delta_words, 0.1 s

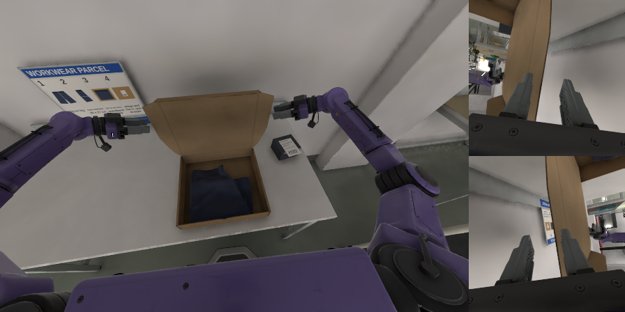R 181 438 547, -88 42 21, -23 0 -97, 40. L -359 439 464, 78 43 46, -51 0 86, 40. Base. Head -6 54. Camera 740, 0 81 58, 100 0 0

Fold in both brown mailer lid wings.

R left 12 near 2 tipaway 0 L right 12 away 2 tipaway 0 B500500500 E499500
